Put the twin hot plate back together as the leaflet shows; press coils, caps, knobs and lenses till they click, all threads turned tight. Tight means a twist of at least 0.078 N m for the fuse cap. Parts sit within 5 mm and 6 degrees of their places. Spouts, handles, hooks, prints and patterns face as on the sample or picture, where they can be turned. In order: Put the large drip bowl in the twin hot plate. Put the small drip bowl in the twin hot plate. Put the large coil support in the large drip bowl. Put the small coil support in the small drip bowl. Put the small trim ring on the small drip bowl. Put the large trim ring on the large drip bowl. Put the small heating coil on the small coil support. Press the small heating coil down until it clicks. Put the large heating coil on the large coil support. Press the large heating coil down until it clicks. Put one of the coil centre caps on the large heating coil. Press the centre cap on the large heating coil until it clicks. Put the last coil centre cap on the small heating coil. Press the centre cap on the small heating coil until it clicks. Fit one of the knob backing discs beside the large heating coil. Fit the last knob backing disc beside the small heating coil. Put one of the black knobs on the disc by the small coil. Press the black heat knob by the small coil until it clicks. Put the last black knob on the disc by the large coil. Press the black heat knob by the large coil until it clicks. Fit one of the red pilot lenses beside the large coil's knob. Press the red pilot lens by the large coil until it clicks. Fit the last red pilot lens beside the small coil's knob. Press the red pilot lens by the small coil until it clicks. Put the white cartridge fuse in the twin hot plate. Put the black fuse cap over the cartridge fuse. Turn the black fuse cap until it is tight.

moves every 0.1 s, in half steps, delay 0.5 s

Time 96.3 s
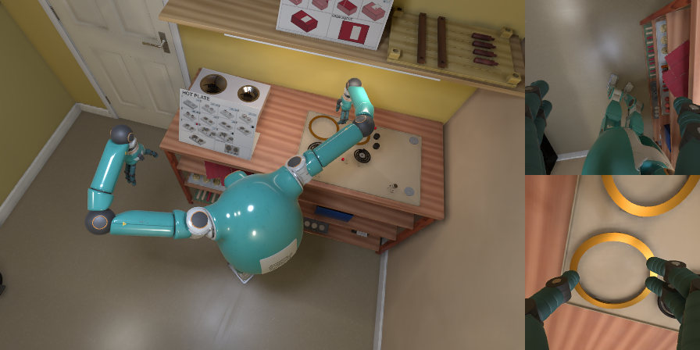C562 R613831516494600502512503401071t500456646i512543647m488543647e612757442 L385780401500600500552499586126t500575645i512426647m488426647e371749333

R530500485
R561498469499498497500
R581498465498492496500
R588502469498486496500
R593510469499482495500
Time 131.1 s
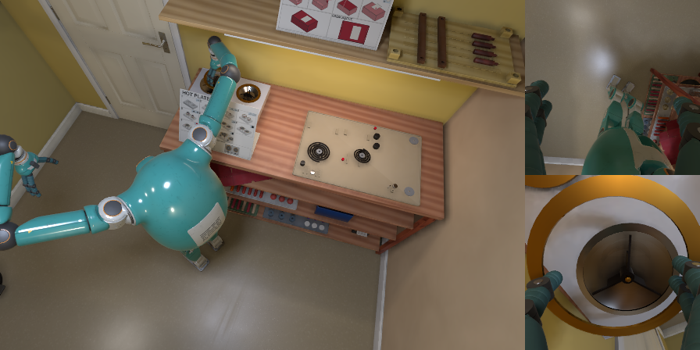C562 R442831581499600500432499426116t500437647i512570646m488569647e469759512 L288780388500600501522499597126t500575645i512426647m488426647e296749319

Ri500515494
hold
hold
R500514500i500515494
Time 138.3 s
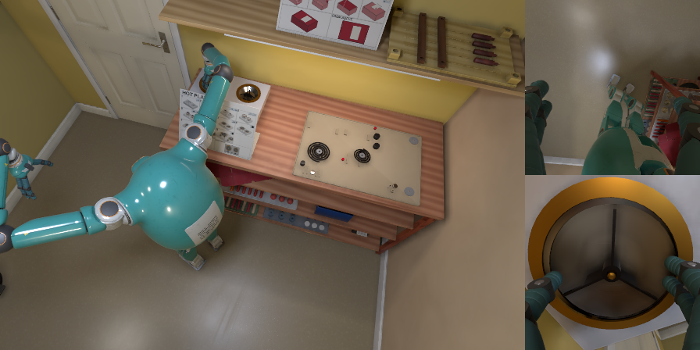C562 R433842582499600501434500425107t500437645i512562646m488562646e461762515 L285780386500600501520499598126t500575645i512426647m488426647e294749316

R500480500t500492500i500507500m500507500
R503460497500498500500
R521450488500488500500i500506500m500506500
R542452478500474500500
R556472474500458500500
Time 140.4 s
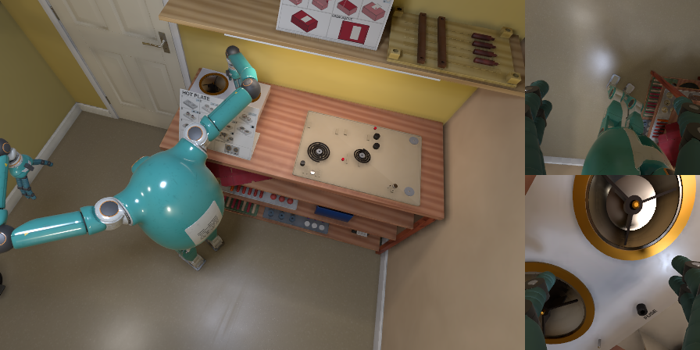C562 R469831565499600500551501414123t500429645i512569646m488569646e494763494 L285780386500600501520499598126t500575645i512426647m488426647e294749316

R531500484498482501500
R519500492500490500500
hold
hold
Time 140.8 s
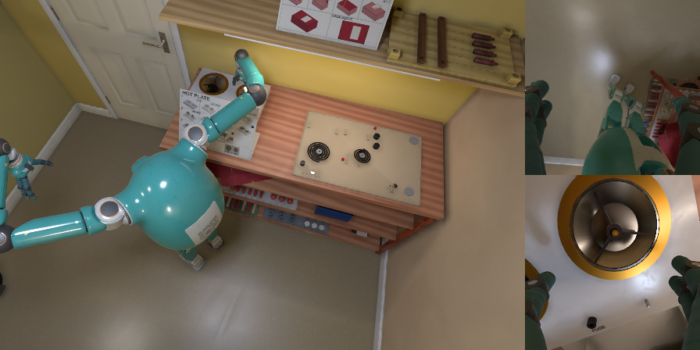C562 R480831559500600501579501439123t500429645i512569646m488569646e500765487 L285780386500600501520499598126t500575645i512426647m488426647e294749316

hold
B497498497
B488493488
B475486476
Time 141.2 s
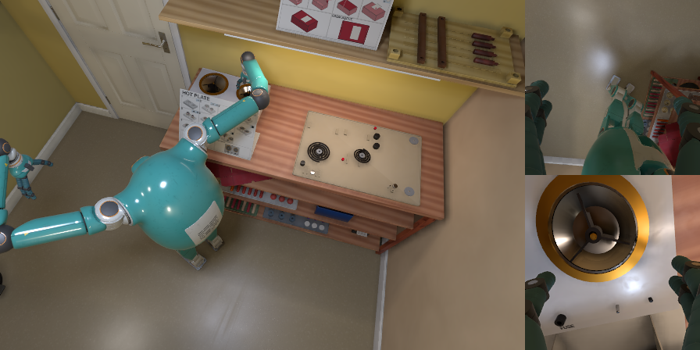C562 R487831556500600500587501451123t500429645i512569646m488569646e503766483 L285780386500600501520499598126t500575645i512426647m488426647e294749316

B463479464
B454474456
B449471452
B449471451
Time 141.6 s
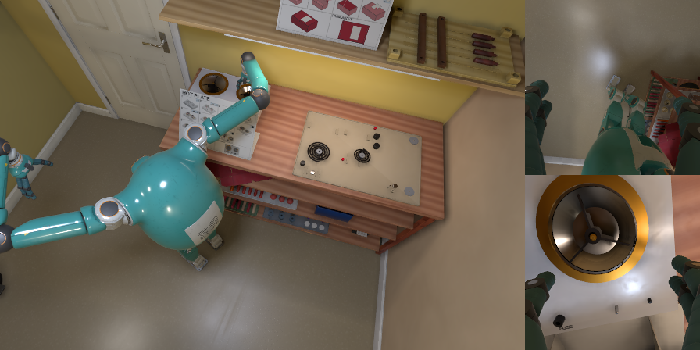C562 R488831556500600501587500451123t500429645i512569646m488569646e504766483 L285780386500600501520499598126t500575645i512426647m488426647e295749317

B453474454
B461478462
B471484472
B484491484
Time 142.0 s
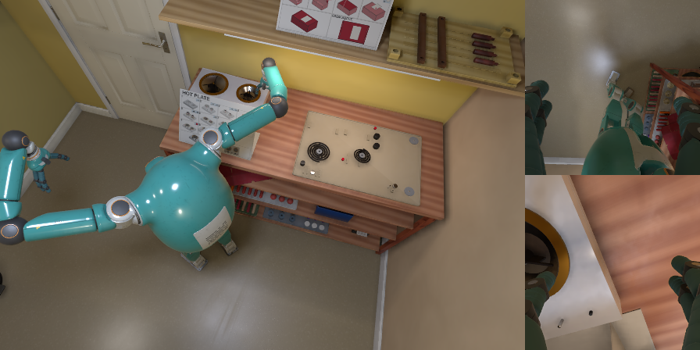C562 R520831544500600501582500443123t500429645i512569646m488569646e529766469 L301780395501600501530499595126t500575645i512426647m488426647e304749325

R493498503498500499500 B494496493
B496495494
B490488487
B483481478
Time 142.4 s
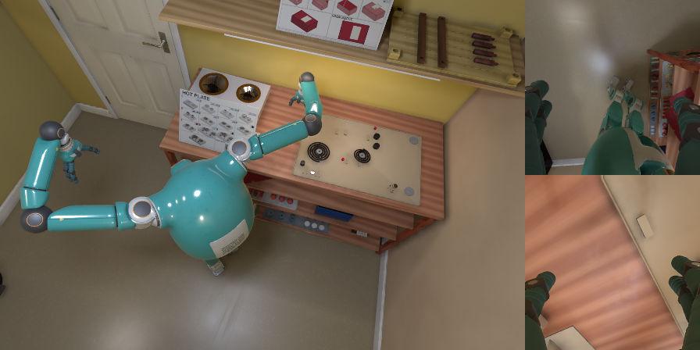C562 R564832522500600501574501432123t500429645i512569646m488569646e561766447 L327780404500600501543499590126t500575645i512426647m488426647e319749334

B477475472
B472471467
B469468463
B469467462
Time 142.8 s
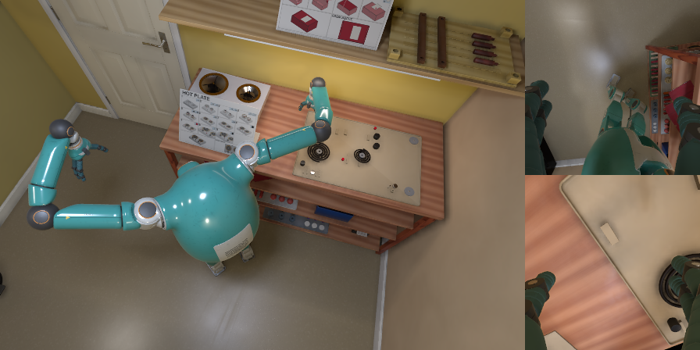C562 R573831516500600500571500430123t500429645i512569646m488569646e569766441 L332780406501600501546499589126t500575645i512426647m488426647e323749337

R500500500 B469467462
B471469464
B474472468
B478477473
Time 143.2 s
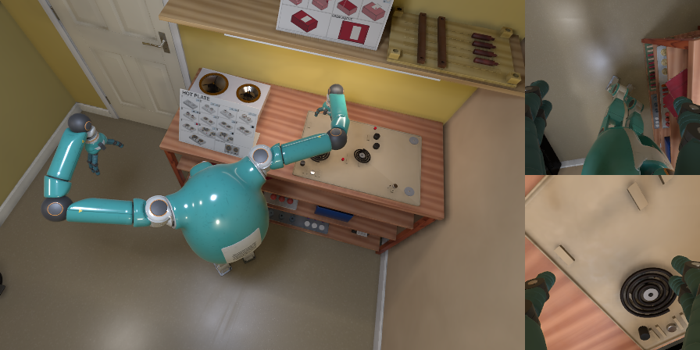C562 R597831503500600500565500424123t500429645i512569646m488569646e587766429 L349780413501600501553499585126t500575645i512426647m488426647e334749345

B484483480
B490489487
hold
hold
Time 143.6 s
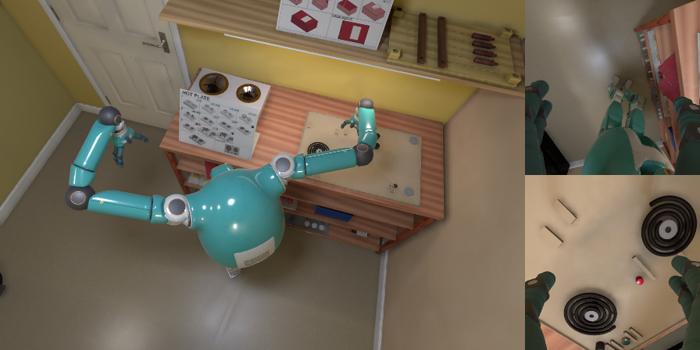C562 R630832482500600500556500417123t500429645i512569646m488569646e611766410 L373780421500600500562499578126t500575645i512426647m488426647e350749355

hold
hold
hold
hold
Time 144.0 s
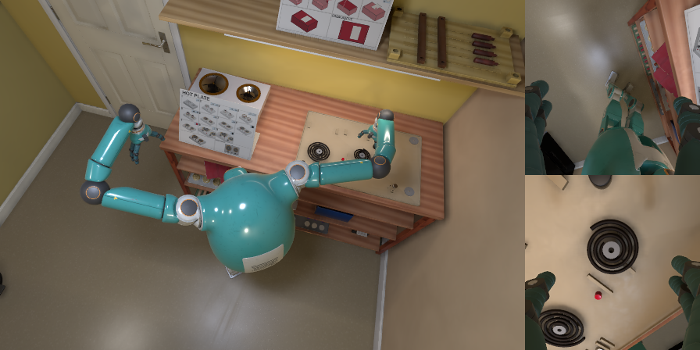C562 R647832469500600500551501414123t500429645i512569646m488569646e624766398 L387780424500600500567499574126t500575645i512426647m488426647e359749360

hold
hold
R499512502499500504500
R501526503495500507500
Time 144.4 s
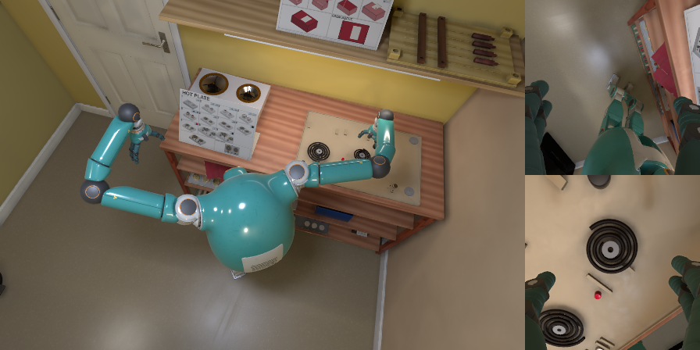C562 R647831469500600500551500414123t500429645i512569646m488569646e624766398 L386780425501600500567499574126t500575645i512426647m488426647e359749360

R501542504494500511500
R499552504494500511500
R499554504495500509500
R501552504495500507500
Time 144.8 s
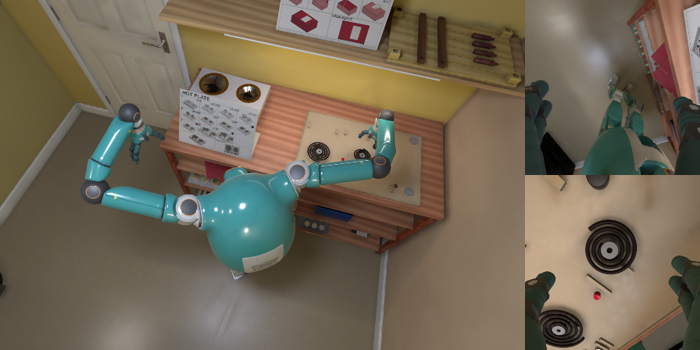C562 R647831469500600500551500414123t500429645i512569646m488569646e624766398 L386780425501600500567499574126t500575645i512426647m488426647e359749360

R501548503498500506500
R502544501499500504500e492490535
R502534501e491486531
R502524501e494494521
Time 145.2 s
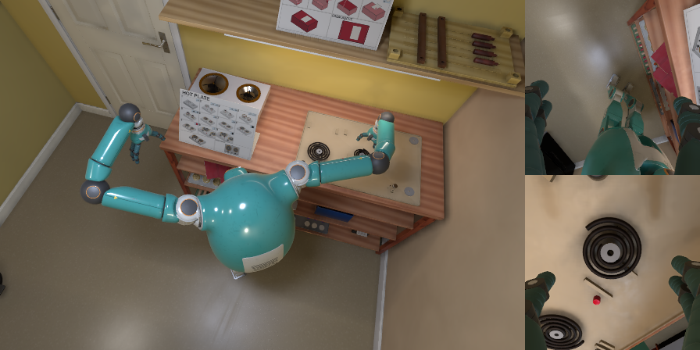C562 R647840469493600496551500414123t500429645i512569646m488569646e623766404 L386780425501600500567499574126t500575645i512426647m488426647e359749360

R502514501e496496511
R500510500e497496509
Re499498504
hold
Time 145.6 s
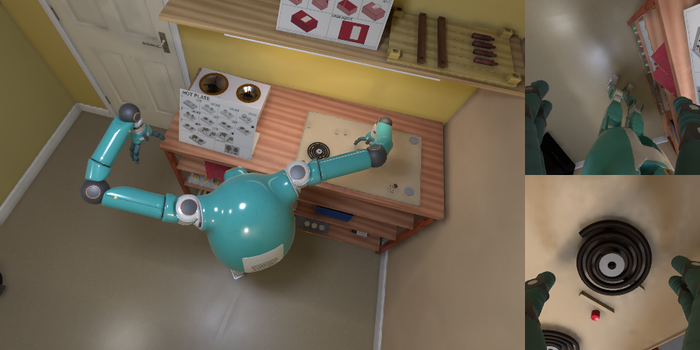C562 R647851470489599494551500414123t500429645i512569646m488569646e622765412 L386780425501600500567499574126t500575645i512426647m488426647e359749360

R500500500
hold
Rt500506500i500495500m500495500
R500502500t500512500i500488500m500488500
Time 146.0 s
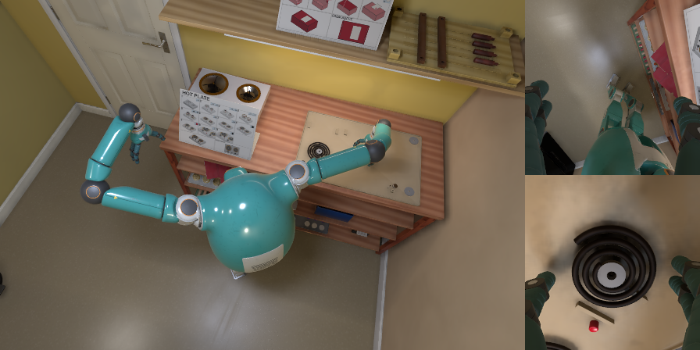C562 R647855470488599493550500414123t500429645i512569646m488569646e621763415 L386780425501600500567499574126t500575645i512426647m488426647e359749360

R498504499t500505501i500497501m500496501
Rt500500499i500498500m500498500
Rt500499500i500496500m500497500
Rt500501500i500496500m500496500
Rt500504500i500496500m500496500
Rt500505500
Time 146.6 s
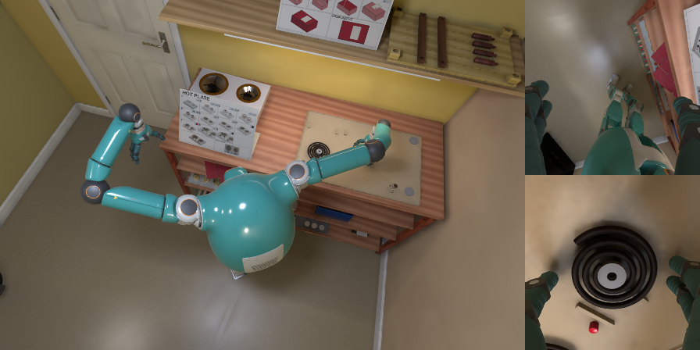C562 R647855470488599493551500414112t500435646i512564647m488564647e621763415 L386780425501600500567499574126t500575645i512426647m488426647e359749360

Rt500505501i500497501m500496501
Rt500509502i500492501m500492501
Rt500513502i500488501m500489501
R500502500
R500506500t500514500i500489500m500490500e496494511
R500508500t500512500m500491500
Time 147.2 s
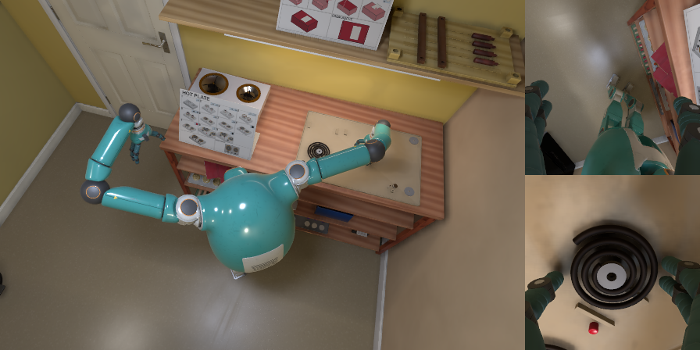C562 R647855470488599493551500414102t500439646i512559647m488558647e621763415 L386780425501600500567499574126t500575645i512426647m488426647e359749360

R500500500t500510500i500492500m500493500
Rt500507501i500494501m500495501
hold
hold
hold
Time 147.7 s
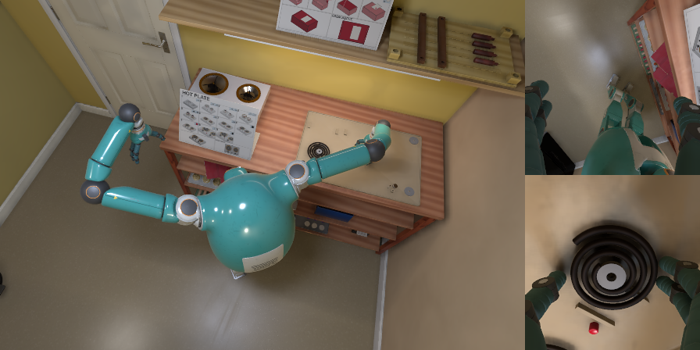C562 R647856470488599494550500414098t500441646i512557647m488556647e620763416 L386780425501600500567499574126t500575645i512426647m488426647e359749360

hold
Rt500507501
R500504500t500511501i500491501m500493501
R501508498t500514501i500489501m500490501
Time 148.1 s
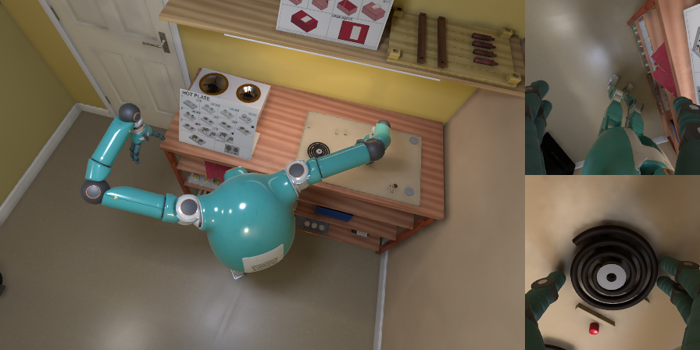C562 R647856470488599493551500414099t500441646i512557647m488556647e620763416 L386780425501600500567499574126t500575645i512426647m488426647e359749360

hold
Rt500515501i500487501m500488501
hold
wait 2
R501502498
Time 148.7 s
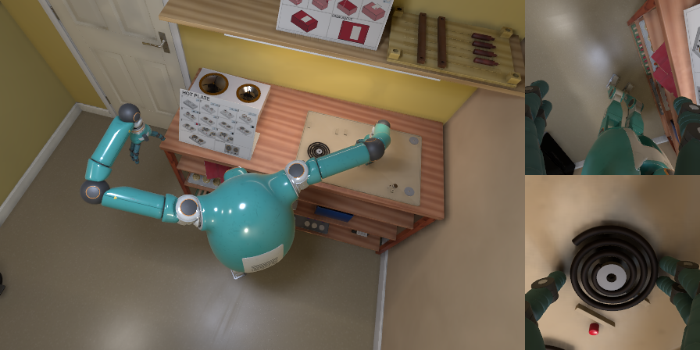C562 R647856470488599494551500414098t500441646i512557647m488556647e620762417 L386780424501600501567499574126t500575645i512426647m488426647e359749360

R501498498
R501494498
R500488500
R499482502e499492496
R499478502e500492494
R500484500e500494494
hold
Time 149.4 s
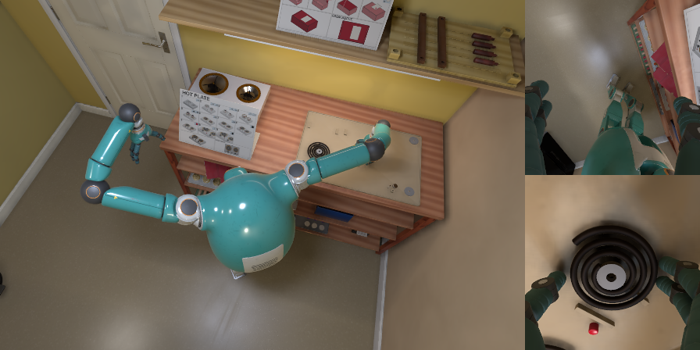C562 R647856470488599493551500414098t500441646i512556647m488555647e620762416 L386780425501600500567499574126t500575645i512426647m488426647e359749360

hold
hold
R500478500
R497456501
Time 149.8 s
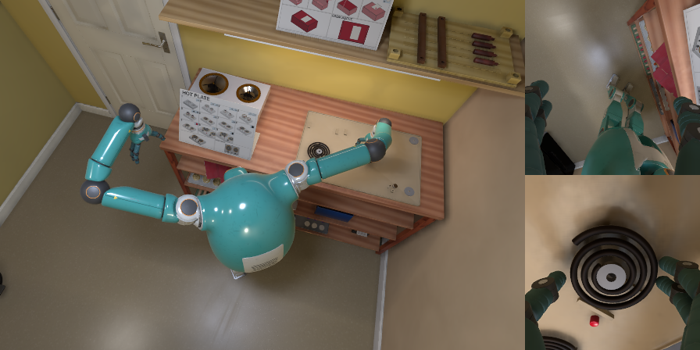C562 R647852470488599493551500414098t500441646i512556647m488555647e620761415 L386780425501600501567499574126t500575645i512426647m488426647e359749360

R488434510500506500500
R474424525501514498500
R455430548501530498500
R440446566501544498500
R435470570501552496500
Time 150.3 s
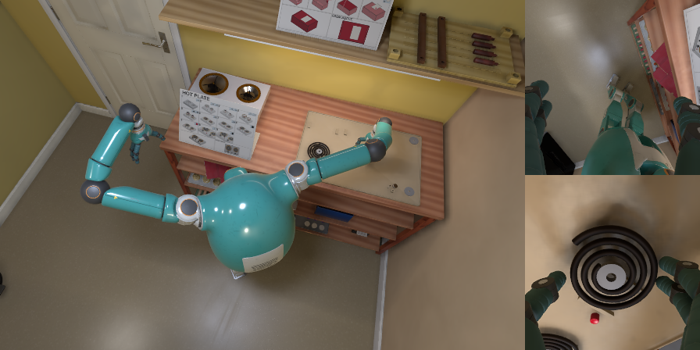C562 R647850470489599493551500414098t500441646i512556647m488555647e621761414 L386780425501600500567499574126t500575645i512426647m488426647e359749360

R439488565499556496500
R442496560501556496500
R446500557501556496500
R448500556501558498500
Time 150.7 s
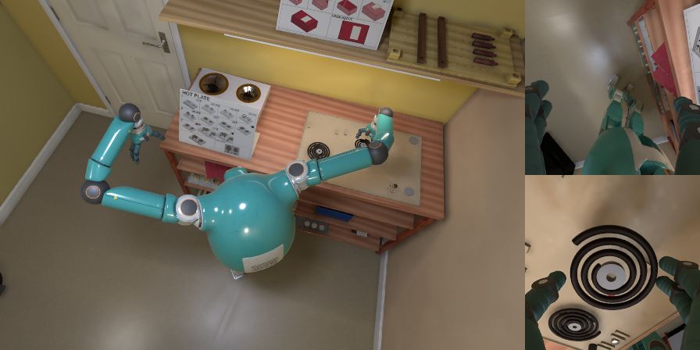C562 R641835475489599495540500408098t500441646i512556647m488555647e621759411 L386780424501600501567499574126t500575645i512426647m488426647e359749360

R449500554499558497500
R451500555499558497500
R451500553499556496500
R451498553499556497500
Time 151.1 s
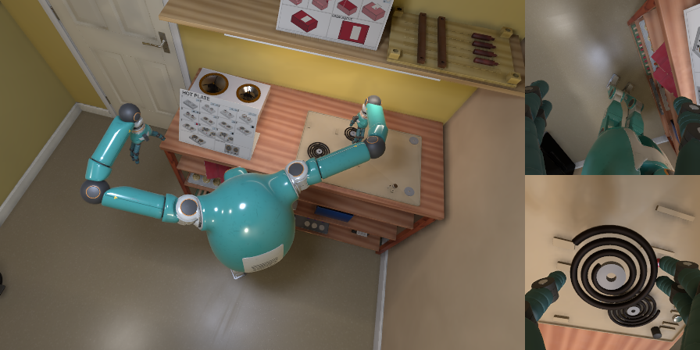C562 R628831490490600499501499400098t500441646i512556647m488555647e619758418 L386780425501600500567499574126t500575645i512426647m488426647e359749360

R449498554499558497500
R448498558499558497500e467502556 Le498500499
R445500559499556497500
R444498561499554497500
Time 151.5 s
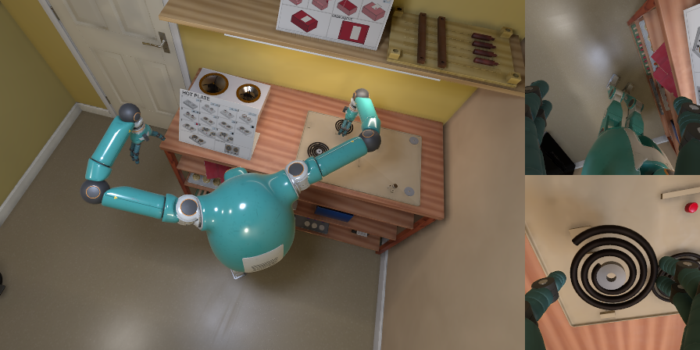C562 R617831501493600502459499409098t500441646i512556647m488555647e616759426 L386780425501600500567499574126t500575645i512426647m488426647e359749360

R445500559498552499500
R446498557498544499500
R451498553498536499500
R462498542500524500500
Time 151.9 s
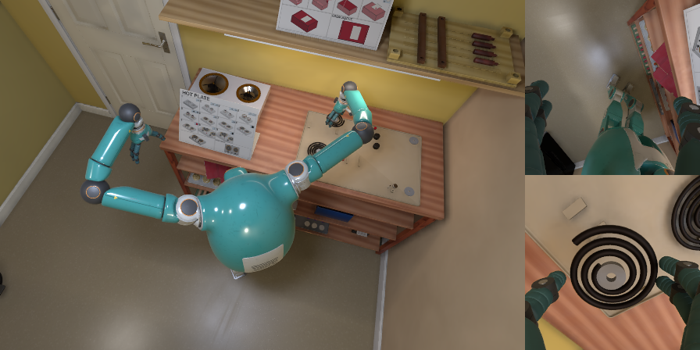C562 R606831513496600503425498434098t500441646i512556647m488555647e611761437 L386780425501600501567499574126t500575645i512426647m488426647e359749360

R473500529500516500500
R486500514
hold
R500498500
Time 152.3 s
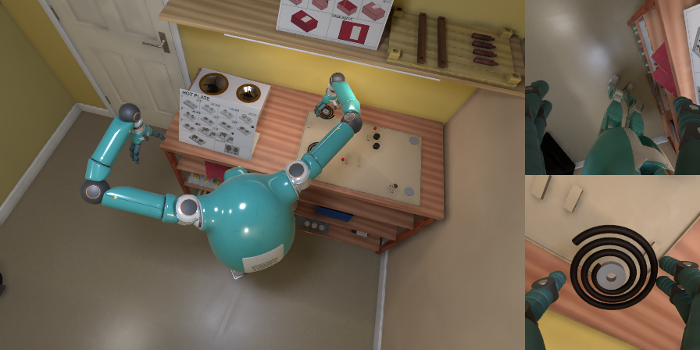C562 R594831526497600502406498466098t500441646i512556647m488555647e601762451 L386780425501600500567499574126t500575645i512426647m488426647e359749360

hold
hold
B504504506
B510511517
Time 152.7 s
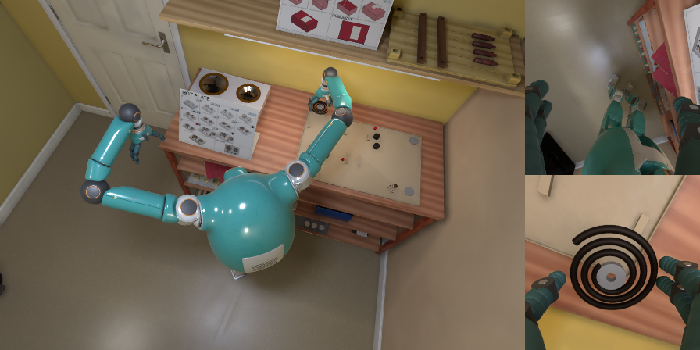C562 R587831532497600501402498479098t500441646i512556647m488555647e594764457 L386780425501600500567499574126t500575645i512426647m488426647e359749360

B516518530
B522525540
B526530547
B529533552
B530534554
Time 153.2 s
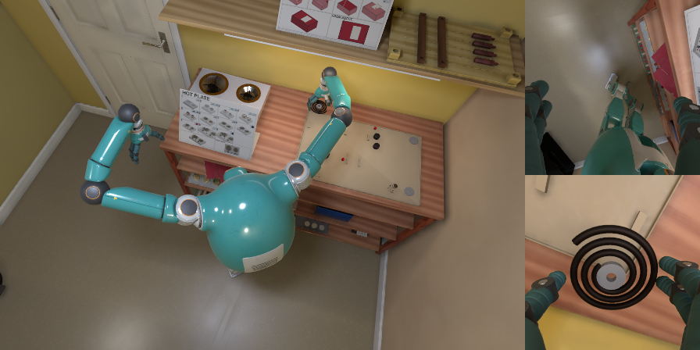C562 R585831534497600501403497478098t500441646i512556647m488555647e592764458 L385779424500600501566499575126t500575645i512426647m488426647e359749359

B529533552
B526531548
B522526541
B517520532
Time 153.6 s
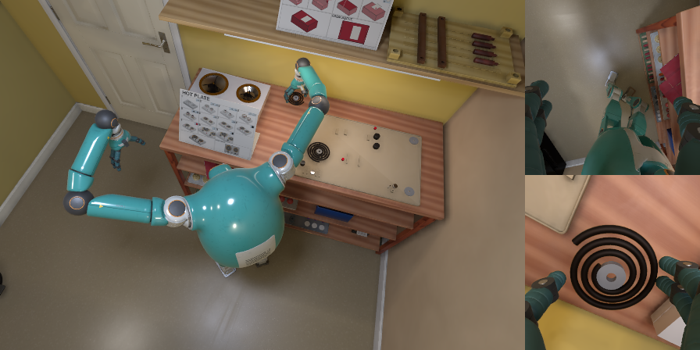C562 R548831550497600501406497465098t500441646i512556647m488555647e569764473 L364780415500600500556499583126t500575645i512426647m488426647e348749349

B511512520
B504505508
hold
hold
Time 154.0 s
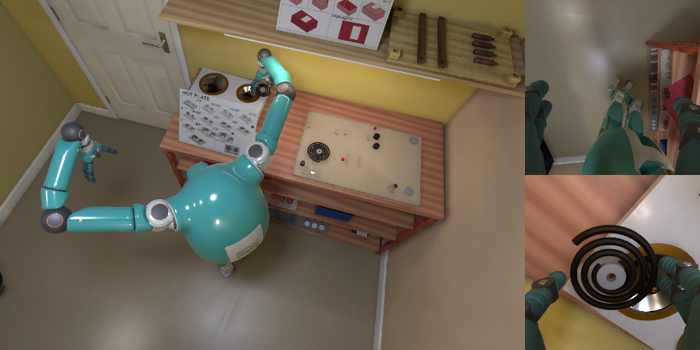C562 R502831562497600500413498451098t500441646i512556647m488555647e534764491 L340780401501600501543499590126t500575645i512426647m488426647e335749333

hold
hold
hold
hold
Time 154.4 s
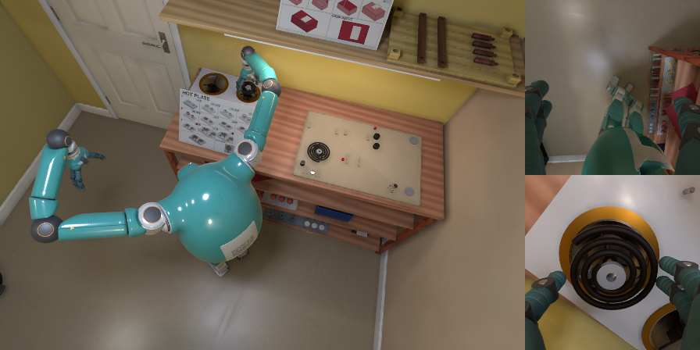C562 R486831565497600500415498447098t500441646i512556647m488555647e518764496 L333780396501600501538499592126t500575645i512426647m488426647e330749325

hold
R497512500
R493524505
R493530505
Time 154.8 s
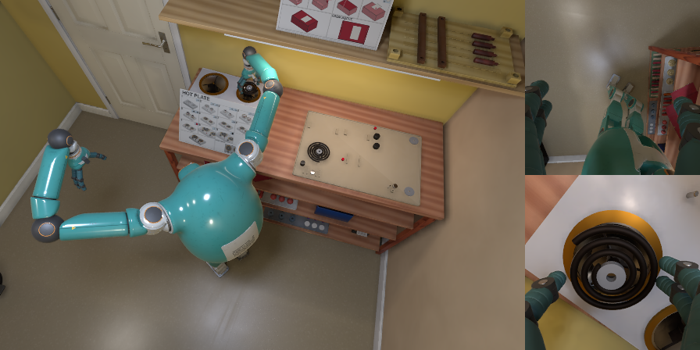C562 R487831564497600500415498447098t500441646i512556647m488555647e519764496 L334780396500600501538499592126t500575645i512426647m488426647e330749325

R495530503
R497524500
R500516500
R500508500
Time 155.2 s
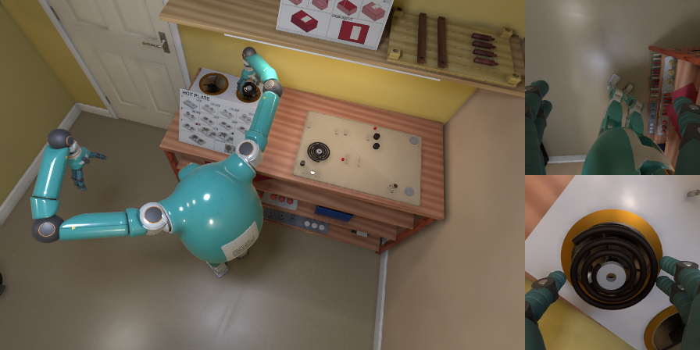C562 R487833564497600500415498447098t500441646i512556647m488555647e518764496 L334780396500600501538499592126t500575645i512426647m488426647e330749325

hold
hold
hold
R500500500500502500500
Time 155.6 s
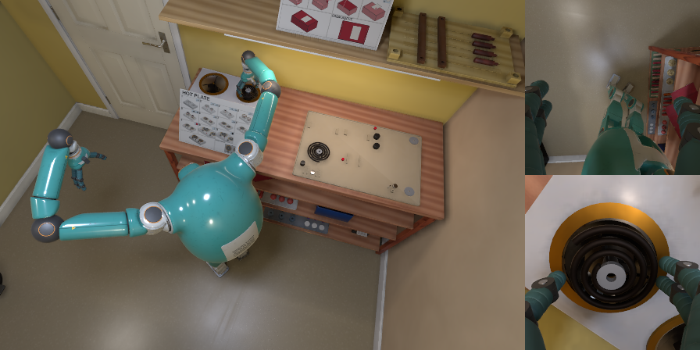C562 R486839565497600500415498447098t500441646i512556647m488555647e516767497 L334780396500600501538499592126t500575645i512426647m488426647e330749325

R500502500
R500506500
R500510500
R500510500
R500510500
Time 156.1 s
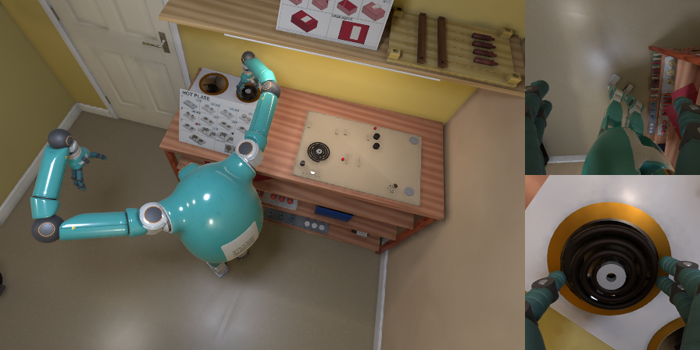C562 R486840565497600500415497447098t500441646i512556647m488555647e516768497 L334780396500600501538499592126t500575645i512426647m488426647e330749325

R498508499
R498508499
hold
R500500500
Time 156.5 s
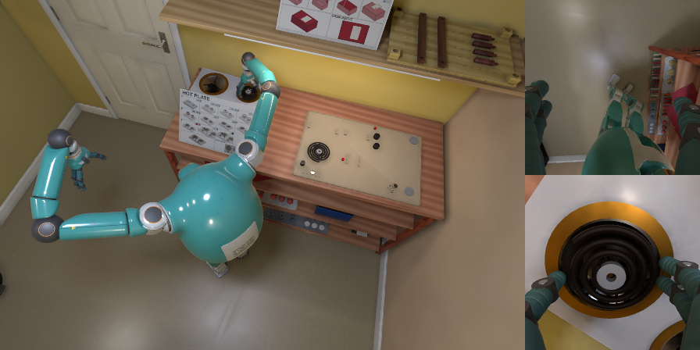C562 R486841565497600500415498448098t500441646i512556647m488555647e516768497 L334780396500600501538499592126t500575645i512426647m488426647e330749325

hold
hold
hold
hold
hold
